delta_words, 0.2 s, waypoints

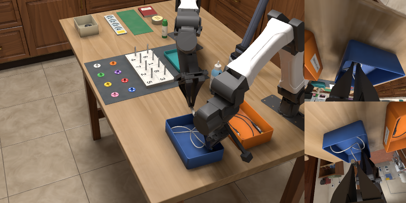R 124 700 858, 15 74 -65, 98 -2 20, 9. L 179 775 748, -23 90 38, -87 -1 -50, 8. Camera 809, 0 63 78, 100 -1 0

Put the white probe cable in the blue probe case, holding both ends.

R right 5 down 27 near 7 tipaway 2 cw 1 close 9 L right 0 cw 2 close 8
